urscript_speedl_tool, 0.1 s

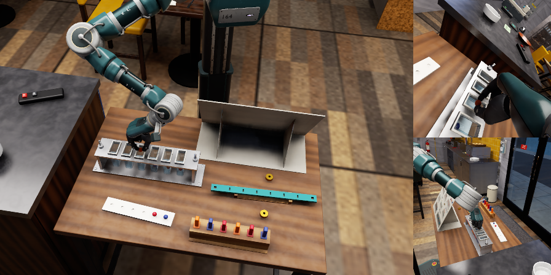R -193 984 805, 0 100 0, -99 0 14, 3, tips 15 33 124, 16 59 126, 7 44 68, -10 41 60, -22 40 54. Base. Camera 1099, 3 75 66, 100 -4 0

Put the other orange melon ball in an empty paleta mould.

speedl(in_tool([0.000, 0.000, 0.000, 0.00, 0.00, 0.00]), a=5)
rq_move(246)
set_thumb([0.000, -0.015, 0.005])
set_index([0.000, 0.015, 0.005])
set_middle([0.000, 0.000, 0.000])
set_ring([0.000, 0.000, 0.000])
set_little([0.000, 0.000, 0.000])
set_base([0.000, 0.000, 0.00])
